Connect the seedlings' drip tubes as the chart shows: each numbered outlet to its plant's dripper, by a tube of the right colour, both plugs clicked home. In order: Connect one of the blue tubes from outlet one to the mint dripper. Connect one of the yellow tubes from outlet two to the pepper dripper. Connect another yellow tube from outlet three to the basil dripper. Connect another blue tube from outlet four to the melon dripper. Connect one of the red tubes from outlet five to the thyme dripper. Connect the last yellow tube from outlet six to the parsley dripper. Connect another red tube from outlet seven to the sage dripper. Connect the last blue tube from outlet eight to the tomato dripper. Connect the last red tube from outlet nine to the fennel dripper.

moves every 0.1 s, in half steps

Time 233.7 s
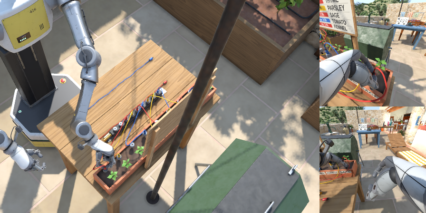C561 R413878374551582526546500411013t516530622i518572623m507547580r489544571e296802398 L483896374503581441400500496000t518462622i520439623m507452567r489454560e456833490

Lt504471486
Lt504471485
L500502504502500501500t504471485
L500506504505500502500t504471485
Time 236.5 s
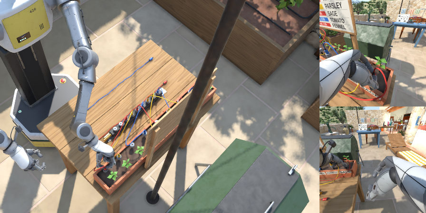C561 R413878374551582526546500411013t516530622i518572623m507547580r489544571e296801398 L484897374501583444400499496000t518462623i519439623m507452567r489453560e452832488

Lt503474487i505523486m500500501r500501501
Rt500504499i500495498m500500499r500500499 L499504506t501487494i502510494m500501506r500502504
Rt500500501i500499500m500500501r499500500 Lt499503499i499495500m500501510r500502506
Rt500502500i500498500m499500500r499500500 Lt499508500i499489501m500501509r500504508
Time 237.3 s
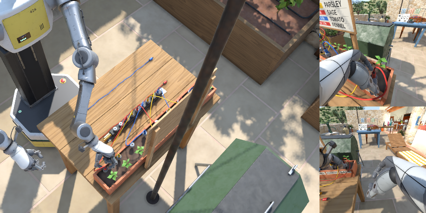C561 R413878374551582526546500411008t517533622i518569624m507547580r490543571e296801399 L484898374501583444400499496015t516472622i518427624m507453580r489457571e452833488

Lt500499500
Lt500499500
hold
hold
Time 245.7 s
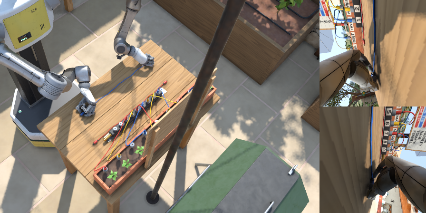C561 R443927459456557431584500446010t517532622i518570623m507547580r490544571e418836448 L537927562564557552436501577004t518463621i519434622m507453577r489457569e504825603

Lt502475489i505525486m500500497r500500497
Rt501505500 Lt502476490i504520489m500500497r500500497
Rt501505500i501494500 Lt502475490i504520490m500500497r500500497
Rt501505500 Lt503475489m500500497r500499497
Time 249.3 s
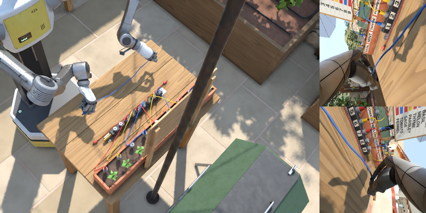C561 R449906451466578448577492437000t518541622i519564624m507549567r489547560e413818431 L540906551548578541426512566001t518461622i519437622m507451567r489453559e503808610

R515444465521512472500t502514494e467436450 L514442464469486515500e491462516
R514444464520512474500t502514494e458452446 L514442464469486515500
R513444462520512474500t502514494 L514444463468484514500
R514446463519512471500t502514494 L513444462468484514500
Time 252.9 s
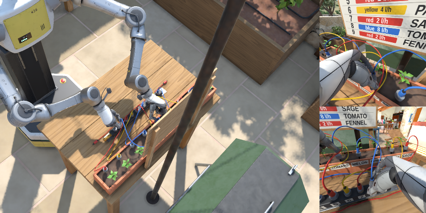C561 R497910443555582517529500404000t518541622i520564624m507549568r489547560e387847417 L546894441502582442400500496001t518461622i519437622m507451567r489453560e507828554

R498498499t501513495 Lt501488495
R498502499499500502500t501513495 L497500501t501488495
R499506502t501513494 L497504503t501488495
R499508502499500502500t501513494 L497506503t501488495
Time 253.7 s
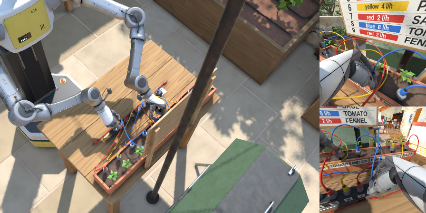C561 R497911443554583517529500404000t518541622i521564623m507549568r489547560e388848418 L545896441502582442400500496001t518461622i519437622m507451567r489453560e507829554

Rt502522490i503479488 L498504499t502482493i503517492
Rt503524488i502476486 Lt502479491i504519490
Rt503527487i502474484 Lt503477489i504521488
Rt503528486i505473483 Lt503474487i502523485
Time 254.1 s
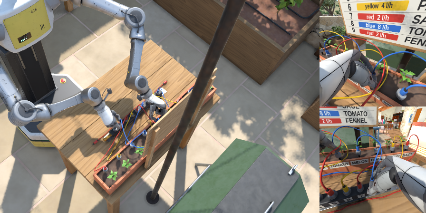C561 R497912443554583517529500404000t518541622i519564623m507549568r489547560e388848418 L546896441502582442400500496001t518461622i519438622m507451567r489453560e507829554

Rt503528486 Lt504473486i505524485
Rt503528486 Lt503473486
Rt503528486 Lt503473486
Rt503528486 Lt503473486
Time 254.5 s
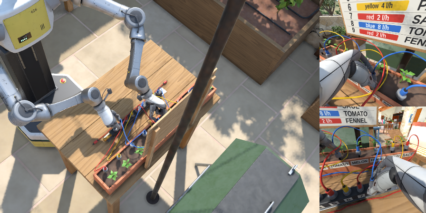C561 R497912443554583517530500404000t518541622i519564623m507549568r489547560e388848418 L546896441502582442400500496001t518461622i519438622m507451567r489453560e507830554

Rt503528486 Lt503472486
Rt503528486 Lt503472486
Rt503528486 Lt503473486
R497504501t503528486 Lt503473486
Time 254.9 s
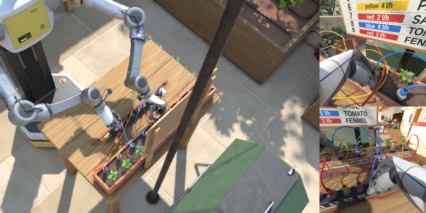C561 R497912443554583517529500404000t518541622i519564623m507549568r489547560e388848418 L546896441502582442400500496001t518461622i519438622m507451567r489453560e507829554

R497502501t503528486 Lt503473486
R498498499t503528486 Lt503473486
R497494501t503528486 Lt503473486
R497492501t503527486i505475484 Lt503473486
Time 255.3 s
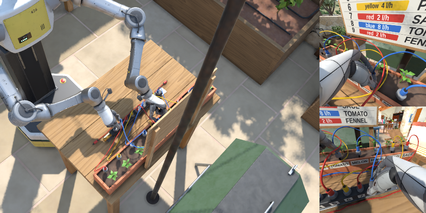C561 R497911443554583517529500404000t518540622i519563623m507549568r489547560e388848418 L546896441502582442400500496001t518461622i519438622m507451567r489453560e507829554

R498492499t502522490i504479489m500500499 Lt503473486
R498494499t502517493i503484492m500501498r500501499 Lt503473486
Rt501514495i502487494m500500499 Lt503473486
Rt501514495 Lt503473486
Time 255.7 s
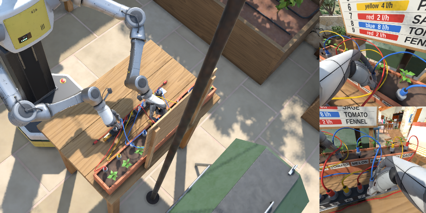C561 R497910443554583517529500404000t518540623i519564624m507549566r489547559e388848417 L546896441502582442400500496001t518461622i519438622m507451567r489453560e507829554

Rt502514495m500500501 Lt503473486
Rt501514494m500500501r500499501 Lt503473486
R497498501501500503500t501514494e506492501 L497504501501500503500t503473486
R497500501502500505500t501514494e509488500 L496508500t503473486
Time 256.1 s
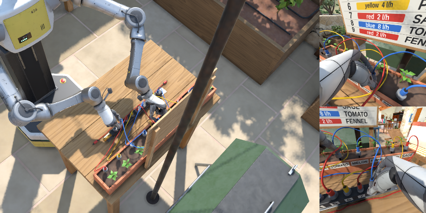C561 R497910443553583517529501404000t518540623i519564624m507549567r489547560e388847417 L546896441501582442400499496001t518461622i519438622m507451567r489453560e507829554

R496502498502500505500t501514494 L496510500503500503500t503473486
R496504498t501514494 L496512500t503473486
R498506499t501514494 L496516498t503473486
R498508499t501514494 L496518500t503473486
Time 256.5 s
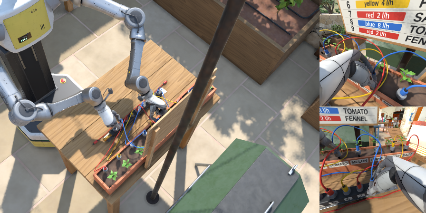C561 R497911443551584518529502404000t518541623i519564624m507549567r489547560e389846417 L546897441501582443400498496001t518461622i519438622m507451567r489453560e506829553

R498510499t501514494 L496520500t503473487
Rt502516493i503484492 L496522498t503473487
Rt502519491i504482490 L496518498t503473487
Rt502522490i504479488 Lt503473487
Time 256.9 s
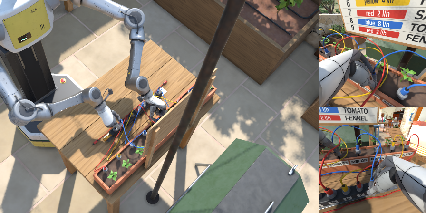C561 R497912443551584517529502404000t518540622i519563623m507549567r489547560e389847418 L546898441501582443400498496001t518461622i519438622m507451567r489453560e506830553

Rt503525488i505477486 Lt503473487
Rt503527486i505475484 Lt503473487
Rt503528485i505474483 Lt503473487
Rt503528485 Lt503473487
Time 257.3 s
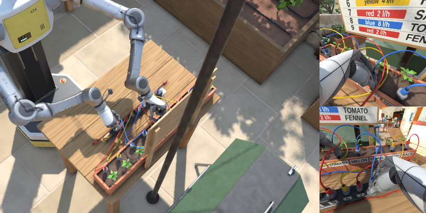C561 R497912443551584517529502404000t518541622i519563623m507549567r489547560e389847418 L546898441501582443400498496001t518461622i519438622m507451567r489453560e506830553

Rt503528485 Lt503473487
Rt503528485 Lt503473487
R500506500500500504500t503528485 Lt503473487
R499510502t503528485 Lt503473487
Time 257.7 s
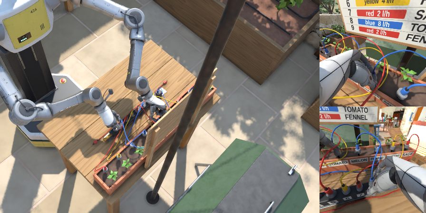C561 R497912443550585517529502404000t518540622i519563623m507549567r489547560e389847418 L546898441501582443400498496001t518461622i519438622m507451567r489453560e506830553

R499514502t503528486 Lt503473487
R499516502t503528486 Lt503473487
R499518502t503528486 Lt503473487
R501518503t503529486 Lt503473487
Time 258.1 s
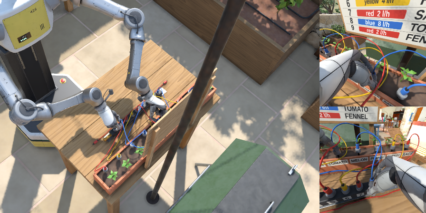C561 R497913443550585517529502404000t518540622i519563623m507549567r489547560e390847418 L546898441501582443400498496001t518461622i519438622m507451567r489453560e506830553

R501520503t503529486 Lt503473487
R501516503t503529486 Lt503473487
Rt503528486 Lt503473487
R499514502t503529486 Lt503473487
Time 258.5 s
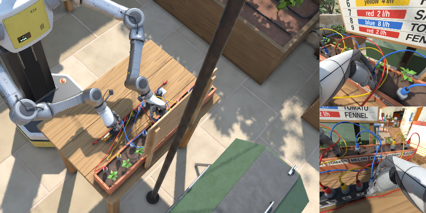C561 R497914443550585517529502404000t518540622i519563623m507549567r489547560e390848419 L546898441501582443400498496001t518461622i519438622m507451567r489453560e506831553

Rt503529486 Lt503473487
Rt503529486 Lt503473487
Rt503529486 Lt503473487
Rt503529486 Lt503473487
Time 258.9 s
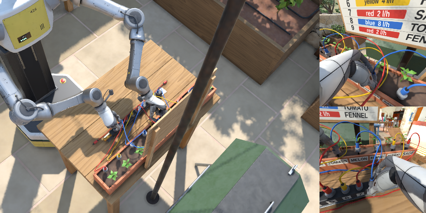C561 R497914443550585517529502404000t518540622i519563623m507549567r489547560e390848419 L546898441501582443400498496001t518461622i519438622m507451567r489453560e506830553

R499510502t503529486 L496512500t503473487
R499502502t503528486 L496504500t503473487e499496497
R497496501t503528486 L495496502t503473487e502490496
R497492501t503529486 L495492502t503473487
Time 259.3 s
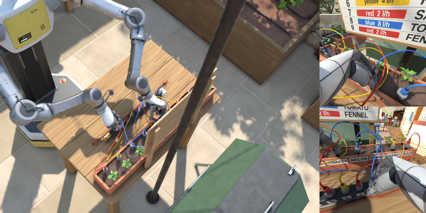C561 R497914443549585518529503404000t518540622i519563623m507549567r489547560e389848418 L546898441500583444400497496000t518461622i519438622m507451567r489453560e506829553

Rt503529486 Lt503473487
R497500501500500500500t503529485 L496500500t503475488i505522486
R499506502t503528485 L496506500t503473486i505524484
Rt503528485 Lt503473486
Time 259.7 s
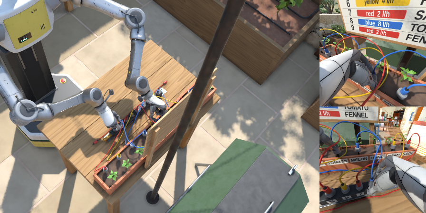C561 R497914443549585517529503404000t518541622i519563623m507549567r489547560e389848418 L546898441500582443400498496000t518461622i519437623m507451567r489453560e506829553

Rt503528485 Lt503473486
Rt503528485 Lt503473486i505525484
Rt503528485 Lt503473486
Rt503526487i505475485m500500501 Lt502483493i503516492
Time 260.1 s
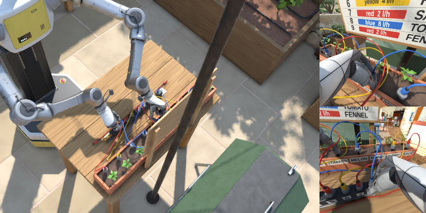C561 R497914443549585517529503404000t518541622i519563623m507549567r489547560e389848418 L546898441500582443400498496000t518461622i520438623m507451567r489453560e506829553

Rt501515493i502485492m500499505r500499504 Lt500497499i500503499
Rt499498498i500500498m500498509r500497507 Lt500501500i498500500
Rt498490500i499508500m500500508r500499506 Li495499500
Rt498488501i499509501m500500507r500499506 Lt500501500i499499500
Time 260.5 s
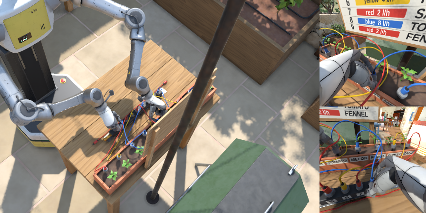C561 R497915443549585518529503404006t517535621i518568622m507548576r489544567e390848419 L546898441500582443400497496003t518462622i520436623m507451567r489453560e506829553

Rt498490501i498509502m500499504r500499505 Lt500501500
Rt499497501i499503501m500499503 Lt499504500i499496500
Ri500499500 Lt498508500i498492500m500501505r500502504
Rt500501500i500498500 Li498492500m500502508r500503507
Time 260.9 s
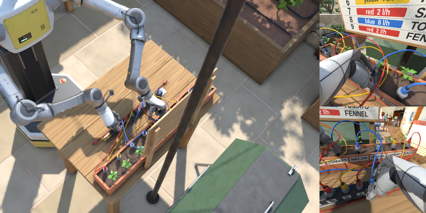C561 R497915443549585518529503404014t516529623i518572624m507547580r489543571e389848419 L545899441500583443400497496011t517468622i518430623m507452570r489454562e506830553

Lt499504500i499496500m500502508r500503507
Lm500500506r500501506
Lm500500505r500501504
Lr500500503
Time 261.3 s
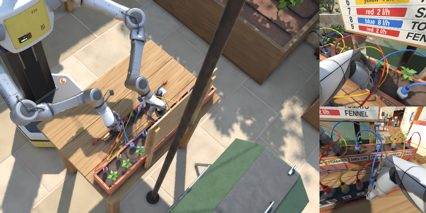C561 R497915443549585518529503404013t516529622i518572624m507547580r489543571e389848419 L545899441500583444400497496014t516470622i518427623m507453579r489457570e506830553

hold
R496498500
R496496500e504494500 L497496501
hold
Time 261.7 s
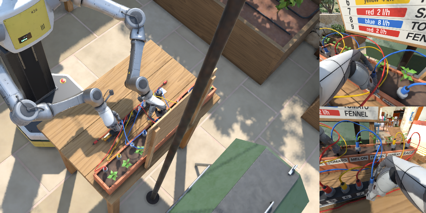C561 R497914443549585518529503404013t516529622i518572624m507547580r489543571e390848418 L545898441500583443400497496014t516470622i518427623m507453580r489456571e506830553

hold
hold
hold
L497496501
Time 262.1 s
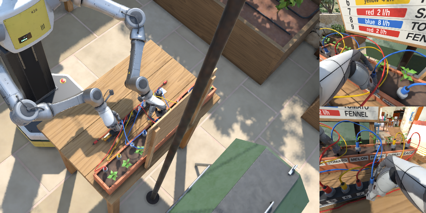C561 R497914443549585518529503404013t516529622i518572624m507547580r489543571e390847418 L546898441500583443400497496014t516470622i518427623m507453580r489456571e506829553

R496494500 L497494503
R492488499 L497488507
R485476495 L496476514
R475462491 L497462523
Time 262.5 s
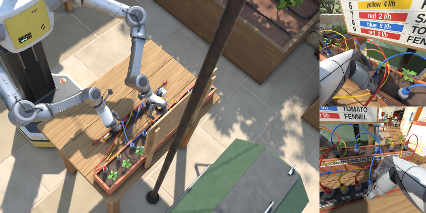C561 R495911442549585518529503404013t516529622i518572624m507547580r489543571e388846417 L545895443500582443400498496014t516471622i518427623m507453580r489456571e507828555

R465442489e478464466 L496442538e514460537
R456424485e470452458 L497426551e516446549
R450414484e465448456 L496416557e514442557
R450416484e463448460 L493416560501504498500e512442562
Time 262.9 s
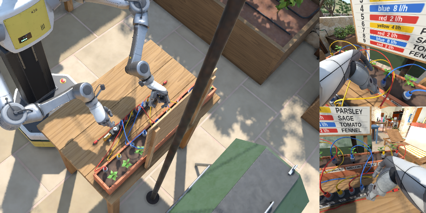C561 R486895439549585517529503404013t516529622i518572624m507547580r489543571e382837408 L545879455501582443400498496014t516471622i518427623m507453580r489456571e510817567

R460432487e470458469 L488432562502510495500e505450563
R474454490e480470480 L481446564507516490500
R487478494 L473466565509522484500
R495490498 L469478565509526480500
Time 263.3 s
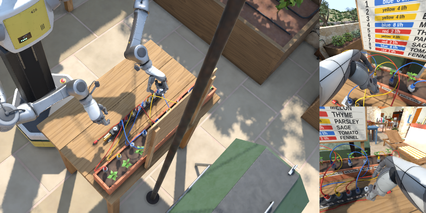C561 R481887437549585518529503404013t516529622i518572624m507547580r489543571e377830403 L541869469502585447401508509014t516471622i518427623m507453580r489456571e511807582

L465484565510530478500
L464486567512530479500
L462486566512530479500e484474570
L462486566510530478500e480474565
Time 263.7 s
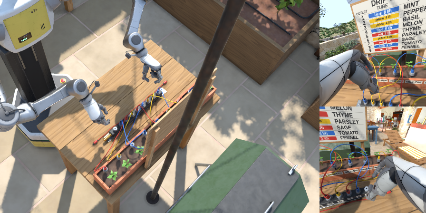C561 R481886437549585518529503404013t516529622i518572624m507547580r489543571e377830403 L534866483506588453408523531014t516471622i518427623m507453580r489456571e507803598

L463484564509530480500e476474568
L465486565511530481500
L471488561510530478500
L478498554510530478500
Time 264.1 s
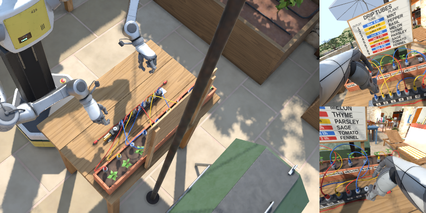C561 R481886437549585518529503404013t516529622i518572624m507547580r489543571e377830403 L528863497512590458422535552014t516471622i518427623m507453580r489456571e501797614

L493510541512530479500
L508520527512530479500
L519526517510530478500
L523530512509530480500
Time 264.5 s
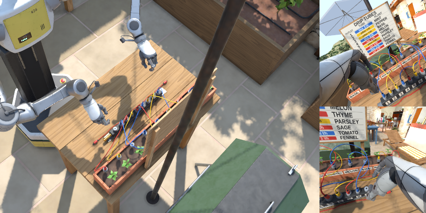C561 R481886437549585518529503404013t516529622i518572624m507547580r489543571e377830403 L531868503518591462442541570014t516471622i518427623m507453580r489456571e498798620

L524532511509530480500
L526530511510530478500
L525530513510530478500
L523532512510530478500
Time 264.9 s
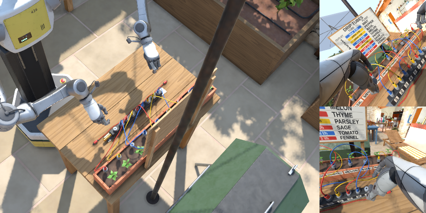C561 R481886437549585518529503404013t516529622i518572624m507547580r489543571e377830403 L537875505525590464467543584014t516471622i518427623m507453580r489456571e498804622

L524532511510528478500
L526532511510528478500
L527532514510528478500
L526530516510528478500
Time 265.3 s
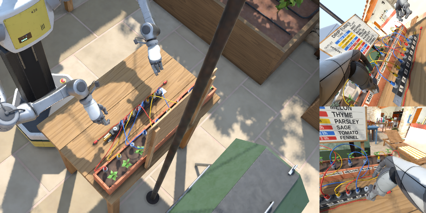C561 R481886437549585518529503404013t516529622i518572624m507547580r489543571e377830403 L543883508532588465493539592014t516471622i518427623m507453580r489456571e495823625

L525528513508528477500
L526528511508528477500
L526530511510528478500
L526530511510528478500e493556475
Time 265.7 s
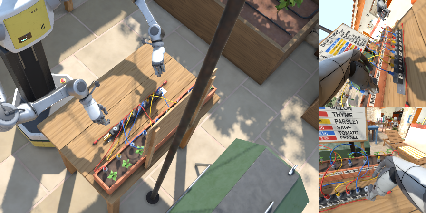C561 R481886437549585518529503404013t516529622i518572624m507547580r489543571e377830403 L550890511539585463519532593014t516471622i518427623m507453580r489456571e491838624

L525530513510526478500
L523530512510526478500
L526530511510528478500
L526530511511528476500
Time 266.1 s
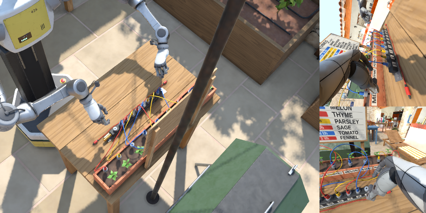C561 R481886437549585518529503404013t516529622i518572624m507547580r489543571e377830403 L556897514544580460543520588014t516471622i518427623m507453580r489456571e491847619

L526530511511528476500
L525530513510528478500
L523528512511526481500
L519524511510522483500
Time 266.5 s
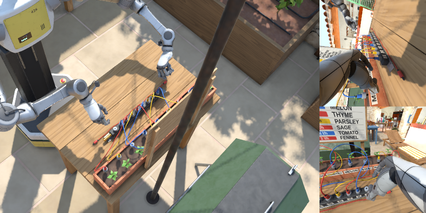C561 R481886437549585518529503404013t516529622i518572624m507547580r489543571e377830403 L562904516548576456563506578014t516471622i518427623m507453580r489456571e492851612

L514516508506516485500
L507508505504510491500
hold
hold
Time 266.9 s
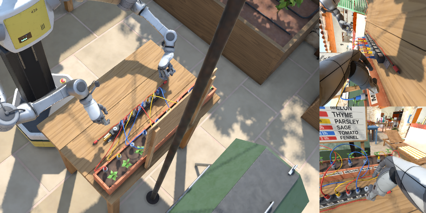C561 R481886437549585518529503404013t516529622i518572624m507547580r489543571e377830403 L564906517549574454568500573014t516471622i518427623m507453580r489456571e493851609

hold
L498512499t500498500i500502500
L498528499t501495500i501504500
L496540500
